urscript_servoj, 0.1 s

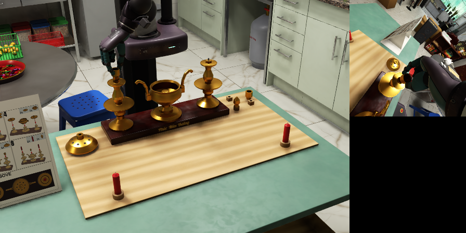R joints -27 22 -55 114 -24 38 81, 426 -229 261, 0 0 -100, 7 -100 0, 8, tips 2 30 125, 27 59 126, 7 45 70, -10 42 62, -22 41 56. Torso joints 728. Base. Camera 1680 -517 809, -80 32 -50, 39 92 -3
servoj([-0.4791, 0.3826, -0.9555, 1.9831, -0.4275, 0.6692, 1.4156])
rq_move(235)
set_thumb([0.002, 0.030, 0.125])
set_index([0.027, 0.059, 0.126])
set_middle([0.007, 0.045, 0.070])
set_ring([-0.010, 0.042, 0.062])
set_little([-0.022, 0.041, 0.056])
set_torso([0.728])
set_base([0.000, 0.000, 0.0000])

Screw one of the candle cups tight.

servoj([-0.4776, 0.3839, -0.9547, 1.9831, -0.4265, 0.6686, 1.4153])
rq_move(255)
set_thumb([0.016, 0.043, 0.121])
set_index([0.020, 0.048, 0.121])
set_middle([0.007, 0.045, 0.069])
set_ring([-0.010, 0.042, 0.061])
set_little([-0.021, 0.041, 0.055])
set_base([0.000, 0.000, -0.0005])
